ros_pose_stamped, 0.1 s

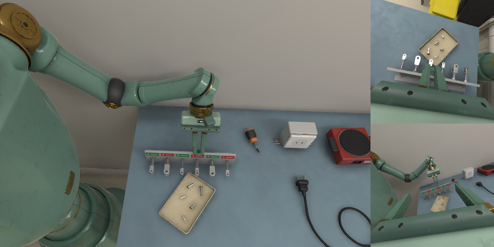R 463 -221 328, 6 98 -18, 99 -7 -8, 110. L 485 142 131, -1 -56 -83, -100 0 1, 12. Camera 458 -219 865, -2 53 -85, 100 4 0
right_pose: {position: {x: 0.4635, y: -0.2206, z: 0.3279}, orientation: {x: -0.581, y: -0.502, z: -0.448, w: 0.458}}
right_gripper: {position: 0.1100}
left_pose: {position: {x: 0.4854, y: 0.1416, z: 0.1307}, orientation: {x: 0.676, y: -0.676, z: 0.204, w: 0.209}}
left_gripper: {position: 0.0115}

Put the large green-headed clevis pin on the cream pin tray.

right_pose: {position: {x: 0.4633, y: -0.2208, z: 0.3276}, orientation: {x: -0.581, y: -0.502, z: -0.448, w: 0.458}}
left_pose: {position: {x: 0.4659, y: 0.0951, z: 0.1322}, orientation: {x: 0.675, y: -0.676, z: 0.205, w: 0.213}}
left_gripper: {position: 0.0001}
